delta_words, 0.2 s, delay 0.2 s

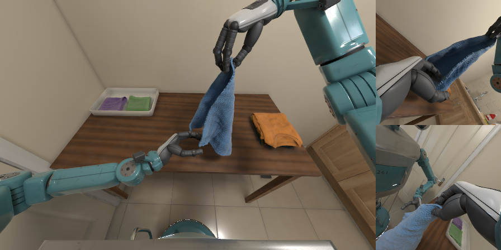R 102 141 317, -20 96 -21, -93 -26 -28, 0, tips 16 40 124, 21 54 125, 4 54 124. L 37 353 226, 99 -8 -9, -10 -14 -99, 42, tips 15 -18 124, 21 -75 126, 4 -76 125. Base. Head 0 49. Camera 1353, 0 75 66, 100 0 0

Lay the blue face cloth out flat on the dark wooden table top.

R right 0t501517493i499489496m500496498 L right 8 down 1 ccw 16t500501500i500500500m500500500 E501500
